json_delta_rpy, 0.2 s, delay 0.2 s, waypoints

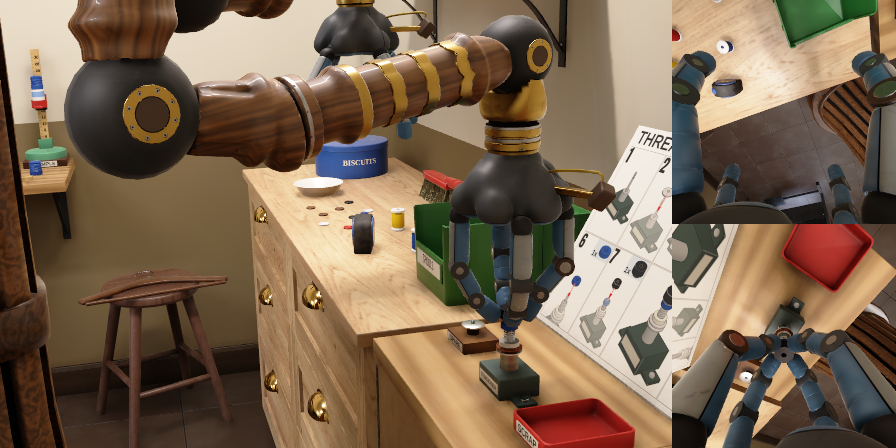R 445 -316 102, 0 0 -100, -79 61 0, 18, tips 0 -19 179, 19 0 178, 0 19 179, -19 0 179. L 586 131 259, 0 0 -100, 0 -100 0, 195, tips 0 110 179, 110 0 179, 0 -110 179, -110 0 179. Camera -255 -940 444, 57 78 -25, 80 -60 -4

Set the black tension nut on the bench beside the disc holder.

{"right": {"position": {"x": -0.4, "y": 0.2, "z": 12.4}, "rotation": {"roll": -0.3, "pitch": 0.0, "yaw": 7.6}, "grip": 0.02, "thumb": {"thumb_x": 0.0, "thumb_y": 12.5, "thumb_z": -6.6}, "index": {"index_x": -14.0, "index_y": 0.0, "index_z": -8.0}, "middle": {"middle_x": -1.5, "middle_y": -17.2, "middle_z": -9.2}, "ring": {"ring_x": 16.4, "ring_y": -1.5, "ring_z": -9.1}}, "left": {"position": {"x": 0.1, "y": -0.5, "z": -0.1}, "rotation": {"roll": 0.0, "pitch": -0.1, "yaw": 0.0}}}
